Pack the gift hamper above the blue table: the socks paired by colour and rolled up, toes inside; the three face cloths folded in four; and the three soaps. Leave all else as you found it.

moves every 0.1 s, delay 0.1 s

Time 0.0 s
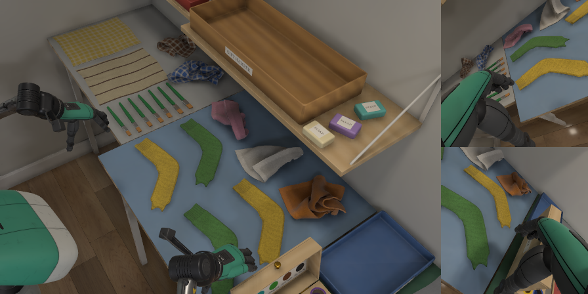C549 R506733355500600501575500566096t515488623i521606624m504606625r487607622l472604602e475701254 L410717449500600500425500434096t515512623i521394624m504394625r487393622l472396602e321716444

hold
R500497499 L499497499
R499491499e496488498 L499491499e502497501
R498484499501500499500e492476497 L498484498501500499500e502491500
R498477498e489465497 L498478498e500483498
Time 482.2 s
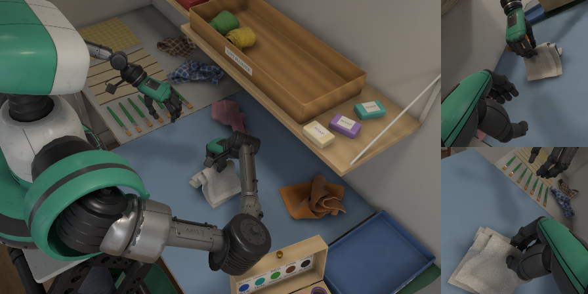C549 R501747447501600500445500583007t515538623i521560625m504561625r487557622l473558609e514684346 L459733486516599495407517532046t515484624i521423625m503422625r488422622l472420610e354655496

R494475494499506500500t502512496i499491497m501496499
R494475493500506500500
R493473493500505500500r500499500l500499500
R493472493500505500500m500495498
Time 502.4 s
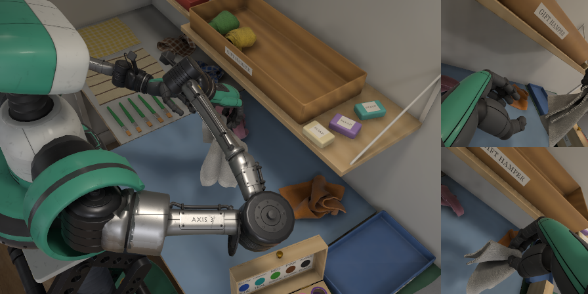C549 R504682430500600500583500556001t512540623i521556625m504558625r487552622l472554609e522662346 L480703465554529421417500444030t515476624i521431625m504431625r488430622l472428609e353667493

hold
hold
hold
hold
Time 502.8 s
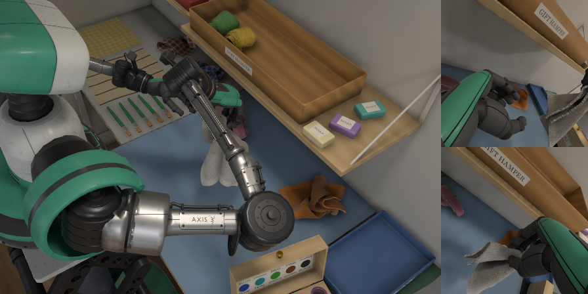C549 R504682430500600500583500556001t512540623i521556625m504558625r487552622l472554609e522662346 L480703465554529421417500444030t515476624i521431625m504431625r488430622l472428609e353667493

hold
hold
hold
hold
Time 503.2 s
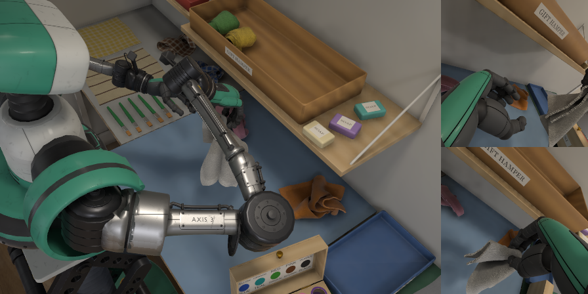C549 R504682430500600500583500556001t512540623i521556625m504558625r487552622l472554609e522662346 L480703465554529421417500444030t515476624i521431625m504431625r488430622l472428609e353667493

hold
hold
hold
hold
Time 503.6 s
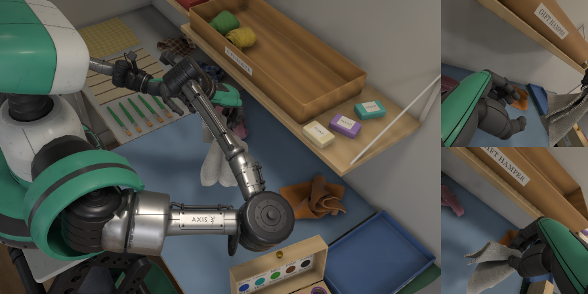C549 R504682430500600500583500556001t512540623i521556625m504558625r487552622l472554609e522662346 L480703465554529421417500444030t515476624i521431625m504431625r488430622l472428609e353667493

hold
hold
hold
hold
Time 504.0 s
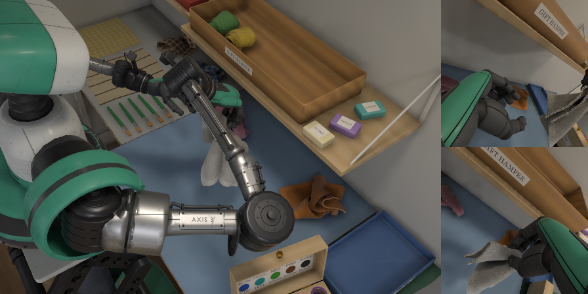C549 R504682430500600500583500556001t512540623i521556625m504558625r487552622l472554609e522662346 L480703465554529421417500444030t515476624i521431625m504431625r488430622l472428609e353667493

hold
hold
L501500497
L503500492499500499500i500499500
L506500488
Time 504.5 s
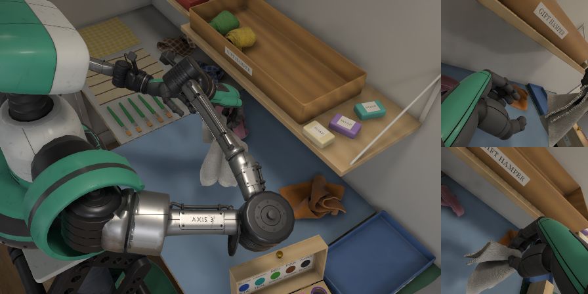C549 R504682430500600500583500556001t512540623i521556625m504558625r487552622l472554609e522662346 L480704463554528421417500444030t515476624i521431625m504431625r488430622l472428609e354668493

L507501485499500499500l500499500e505513498
L507501485499500499500e505514498
L506501485498500499500m500499500r500499500e506513498
L507501486498500499500e507511499
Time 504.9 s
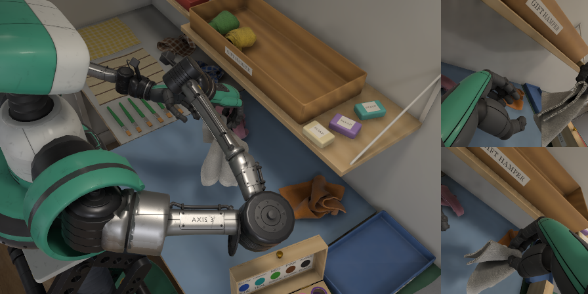C549 R504682430500600500583500556001t512540623i521556625m504558625r487552622l472554609e522663346 L483704457554526420417500444031t515476624i521430625m504430625r488430622l472427609e356674493

L507501487499500499500
L506501488
L506501489499500500500
L506501489
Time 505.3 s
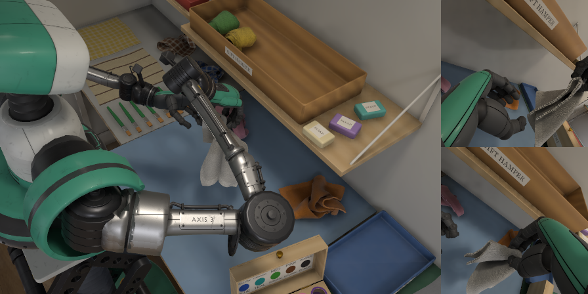C549 R504682430500600500583500556001t512540623i521556625m504558625r487552622l472554609e522662346 L486705453555525420417500444031t515476624i521430625m504430625r488429622l472427609e359676493

L506501490
L505501491
L505502492
L505502492
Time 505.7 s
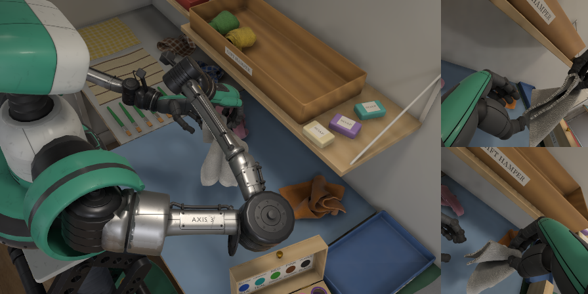C549 R504682430500600500583500556001t512540623i521556625m504558625r487552622l472554609e522662346 L489705449554524420417500444031t515476624i521430625m504430625r488429622l472427609e362677494

L505502493
L504501494
L503501496
hold
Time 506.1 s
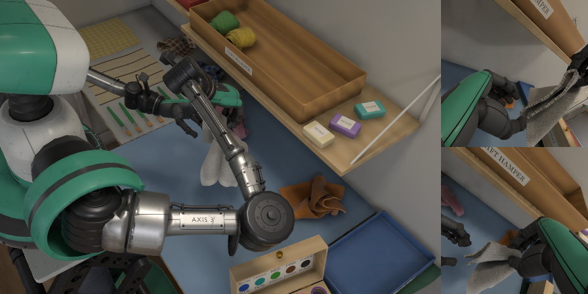C549 R504682430500600500583500556001t512540623i521556625m504558625r487552622l472554609e522662346 L491706446555524420417500444031t515476624i521430625m504430625r488429622l472427609e366678495

hold
hold
L501499499
L502499499500498499500e503498502
L504499499500497499500e505499502
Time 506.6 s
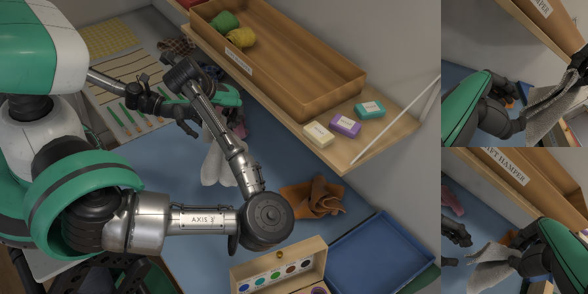C549 R504682430500600500583500556001t512540623i521556625m504558625r487552622l472554609e522662346 L491706445555524420418500443031t515476624i521430625m504430625r488429622l472427609e367678495

L505499498500496500500e506500502
L506499498500496500500e507500502
L505499498500496500500e507500502
L506499499501497500500
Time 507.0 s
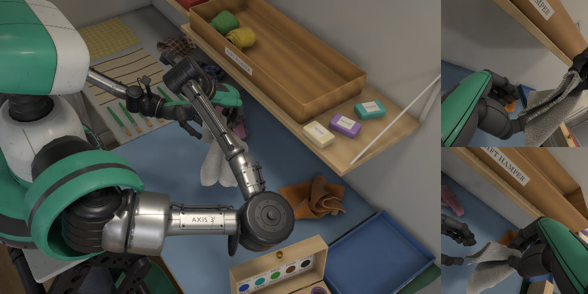C549 R504682430500600500583500556001t512540623i521556625m504558625r487552622l472554609e522663346 L494706445559524423421501439031t515476624i521430625m504430625r488429622l472427609e369678496

L506500499t500501500i500499500m500499500r500501500l500501500
L506499500500499500500t500497500i500502500m500501500
L506499500t500500501i500501500
L506498500t500497500i500502500m500501500r500505500l500504500
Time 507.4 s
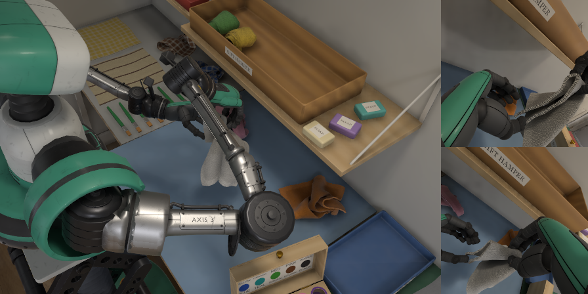C549 R504682430500600500583500556001t512540623i521556625m504558625r487552622l472554609e522663346 L496706445561524425422500437029t515475624i521431625m504430625r488430622l472428609e372678497

L506498499t500500501m500501500r500501500l500501500
L505498498500498500500
L504498498500496499500m500501500
L504497497499495499500t500500499
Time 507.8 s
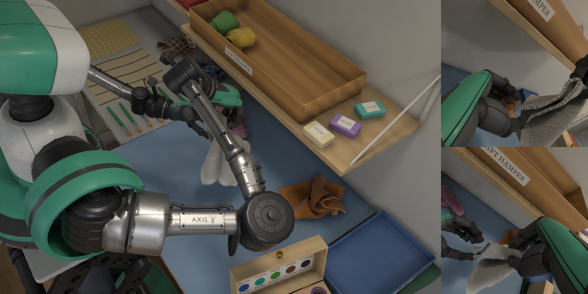C549 R504682430500600500583500556001t512540623i521556625m504558625r487552622l472554609e522663346 L499705444563524426424501435028t515475625i521432625m504431625r488431622l472429609e375679497

L504497497499495499500t500499499i500501500m500502500r500501500l500501500
L505497497499495499500
L505497497499494500500t500499500r500502500
L504497496499494500500t500496499i500501500r500505500l500505500
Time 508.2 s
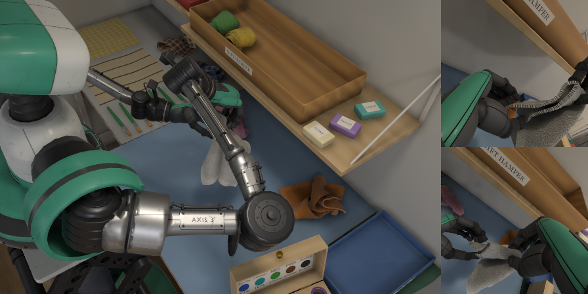C549 R504682430500600500583500556001t512540623i521556625m504558625r487552622l472554609e522663346 L501704443568522430429501430026t515474624i521433625m504433625r488432622l472430609e376680496

L504497496499495499500t501489498i500505499m500501500
L503497496500496499500t501484496i500508498m500503499
L502497498500497499500t501487496i500507498m500504499r500502500l501502500
Lt500494498i500503499r500503500l501502500
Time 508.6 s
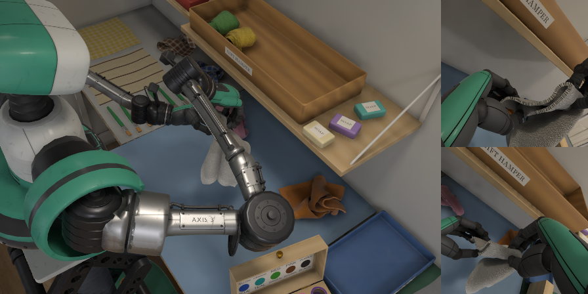C549 R504682430500600500583500556001t512540623i521556625m504558625r487552622l472554609e522663346 L503702442573521435434501425010t516462621i521439624m504435624r488437622l472435609e379683496

Lt500501501i500501500m500501500l500503500
Lt500504502i500500501
Lt500505502m500499501r500501500
L500500499m500500501r500502500l500501500
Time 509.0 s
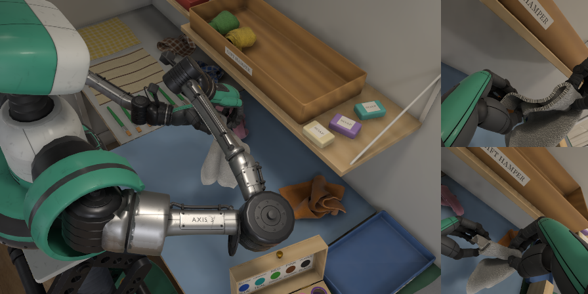C549 R504682430500600500583500556001t512540623i521556625m504558625r487552622l472554609e522663346 L503702442574520436434501425011t516464623i521438625m504436624r488439622l472438609e379683495

Lt500503501l500502500
hold
Lr500501500
hold
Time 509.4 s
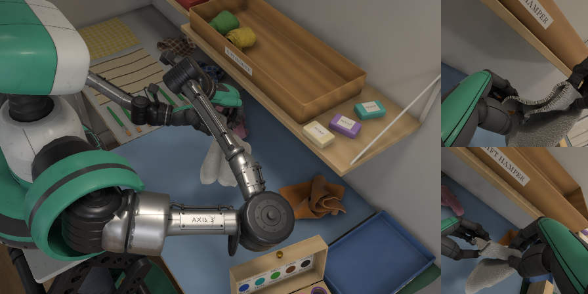C549 R504682430500600500583500556001t512540623i521556625m504558625r487552622l472554609e522663346 L503702442574520436434501425014t515466623i521438625m504437625r488441622l472440609e379683495

Lt500501500i500499500
hold
hold
Lt500501500
